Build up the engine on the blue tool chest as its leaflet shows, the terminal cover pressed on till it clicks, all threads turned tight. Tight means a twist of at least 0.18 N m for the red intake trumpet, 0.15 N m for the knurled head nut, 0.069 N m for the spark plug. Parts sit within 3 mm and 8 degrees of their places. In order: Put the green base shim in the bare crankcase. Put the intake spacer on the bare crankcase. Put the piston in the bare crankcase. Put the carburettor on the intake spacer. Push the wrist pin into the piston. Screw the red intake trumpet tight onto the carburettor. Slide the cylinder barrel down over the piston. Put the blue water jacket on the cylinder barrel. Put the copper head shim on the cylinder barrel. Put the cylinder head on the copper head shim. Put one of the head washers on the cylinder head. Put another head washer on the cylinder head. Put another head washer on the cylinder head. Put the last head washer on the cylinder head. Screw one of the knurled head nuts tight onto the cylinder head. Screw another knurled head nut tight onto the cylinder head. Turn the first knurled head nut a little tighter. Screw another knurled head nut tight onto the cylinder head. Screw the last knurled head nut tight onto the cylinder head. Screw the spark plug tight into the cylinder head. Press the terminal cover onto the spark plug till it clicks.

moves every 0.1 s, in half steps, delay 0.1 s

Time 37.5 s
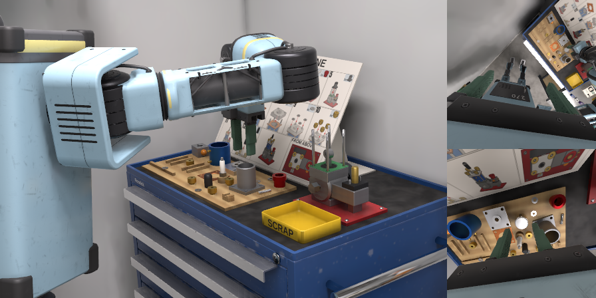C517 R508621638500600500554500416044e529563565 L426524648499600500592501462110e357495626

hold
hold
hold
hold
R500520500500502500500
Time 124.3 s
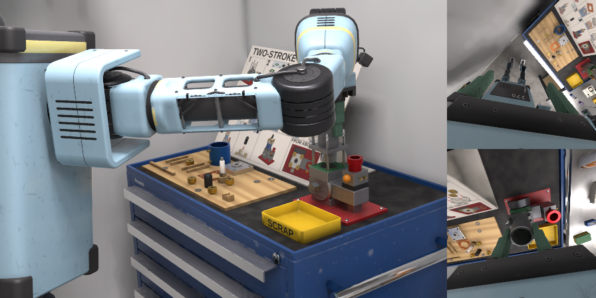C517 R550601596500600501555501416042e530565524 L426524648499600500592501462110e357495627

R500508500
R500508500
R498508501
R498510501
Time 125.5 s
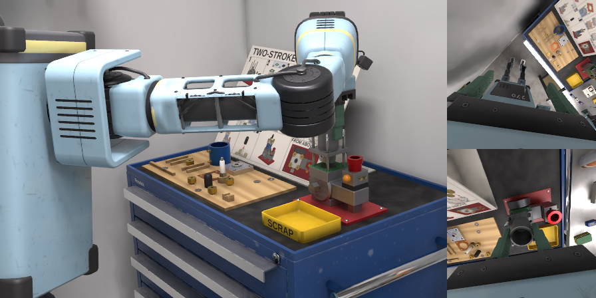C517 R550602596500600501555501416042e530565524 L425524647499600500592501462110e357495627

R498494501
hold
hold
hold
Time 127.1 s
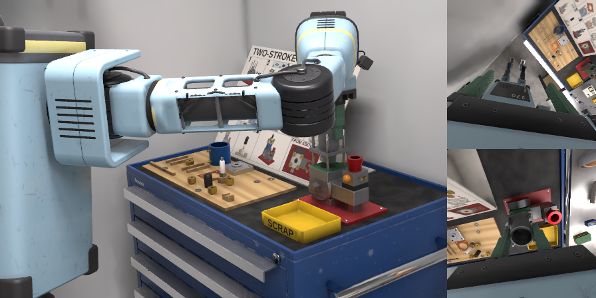C517 R550602596499600500555500416042e530565525 L425524647499600500592501462110e357495627

hold
hold
hold
R501496502501500497500
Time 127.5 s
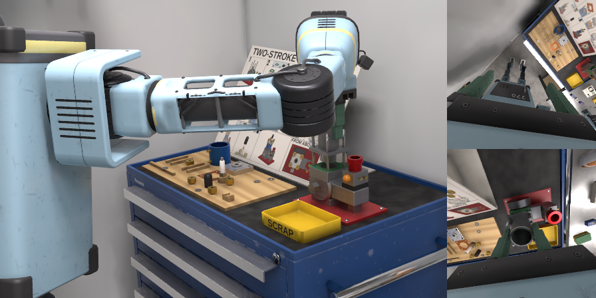C517 R550602596499600500555501416042e530565525 L425524647499600500592501462110e357495626

R501494502
hold
hold
hold
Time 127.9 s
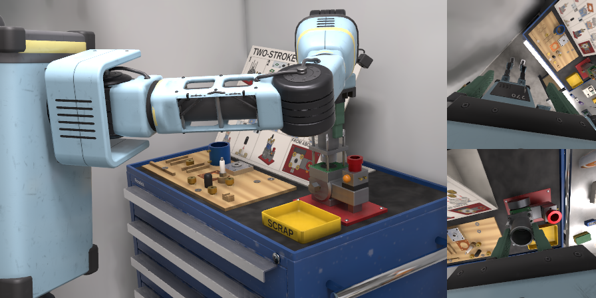C517 R550601596500600500555500416042e530565525 L425524647499600500592501462110e357495626

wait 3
R502500499
R499502498
R499506498
R499506498
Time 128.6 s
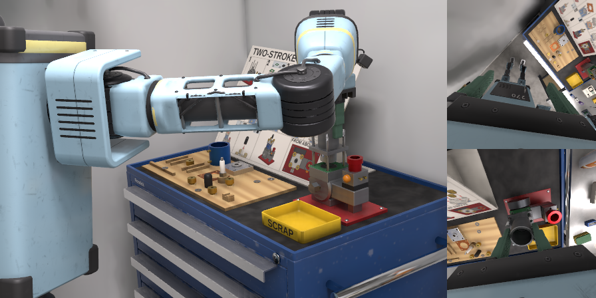C517 R550601596500600500555500416042e530565524 L425524648499600500592501462110e357495626

R499506498
R498506501
R498508501
R498512501
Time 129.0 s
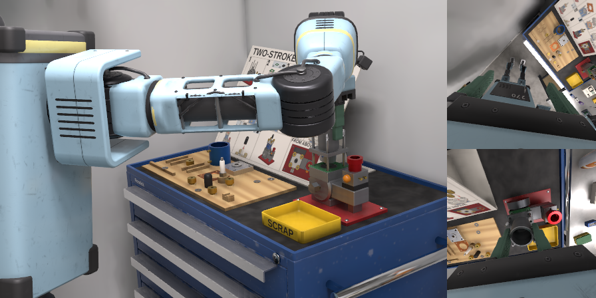C517 R550602596501600501555500416042e530565524 L425524647499600500592501462110e357495627

R500500500
hold
hold
hold
hold
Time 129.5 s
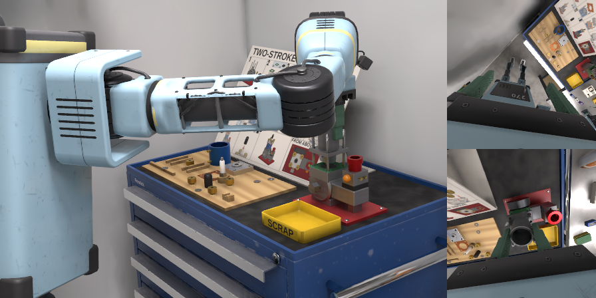C517 R550602596500600500555500416042e530566524 L426524648499600500592501462110e357495627

hold
hold
R498496501
R498492501501500502500
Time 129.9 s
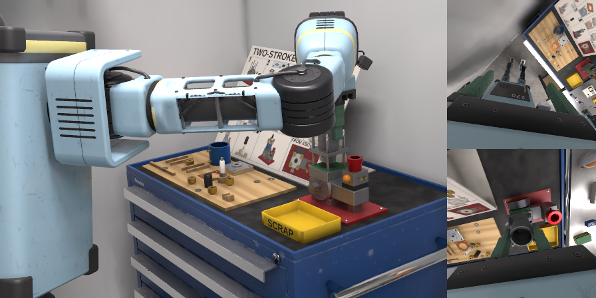C517 R550602596500600500555500416042e530566524 L425524648499600500592501462110e357495626

R499494503
R499498503
hold
hold
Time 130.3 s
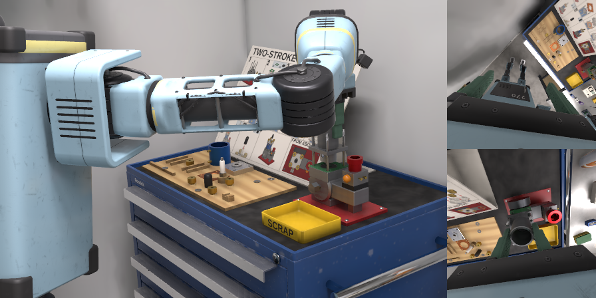C517 R550601596500600500555501416042e530565524 L426524647499600500592501462110e357495626

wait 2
R500502500
R500504500
R500504500
R501506502
R501508502
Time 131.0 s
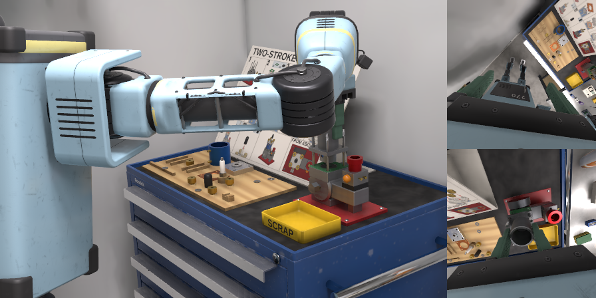C517 R550602596500600501555501416042e530565524 L425524647499600500592501462110e357495626

R500500500
R499498503
hold
hold
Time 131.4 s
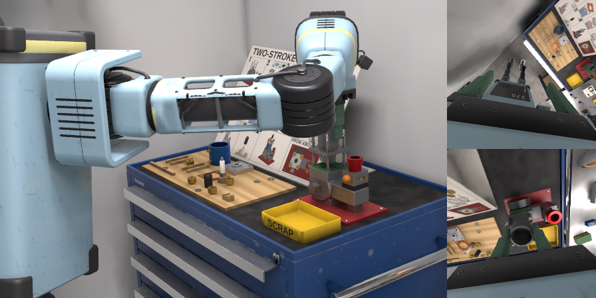C517 R550602596499600500555501416042e530566524 L426524648499600500592501462110e357495627

hold
hold
hold
R500498500
R502496499
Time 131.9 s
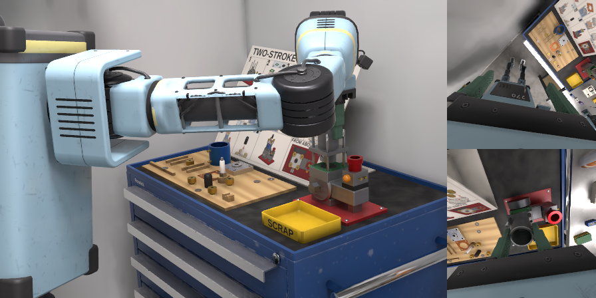C517 R550602596500600500555501416042e530566524 L425524647499600500592501462110e357495626

hold
hold
R500498500499500498500
hold
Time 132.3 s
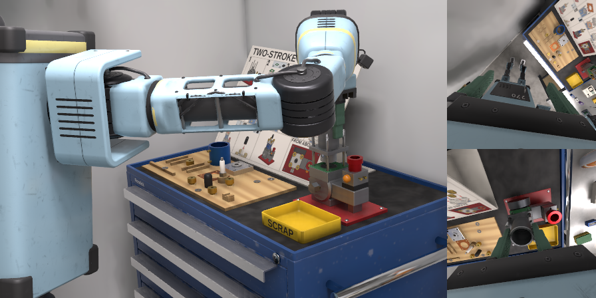C517 R550601596499600501555501416042e530565524 L425524648499600500592501462110e357495627

hold
hold
R500500500
R500504500
R500506500
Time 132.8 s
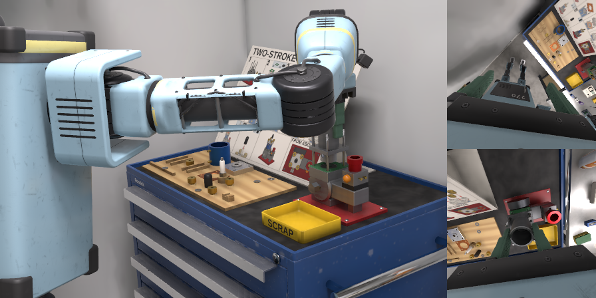C517 R550601596500600500555500416042e530565524 L425524648499600500592501462110e357495626

R500506500
R500504500
R500506500
R500510500
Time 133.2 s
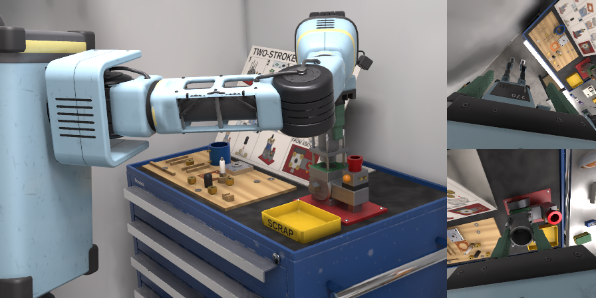C517 R550602596500600500555500416042e530566524 L425524647499600500592501462110e357495626

R500500500
hold
hold
hold
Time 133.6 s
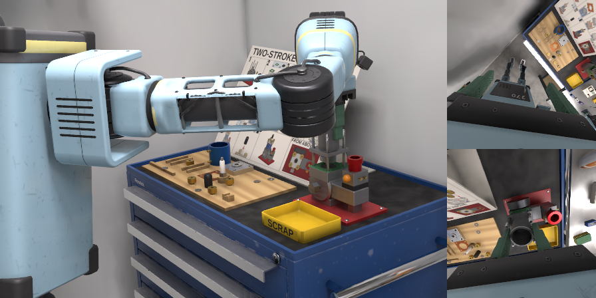C517 R550602596500600500555500416042e530566524 L426524648499600500592501462110e357495627

hold
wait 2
R500498500
R500494500
R498492501
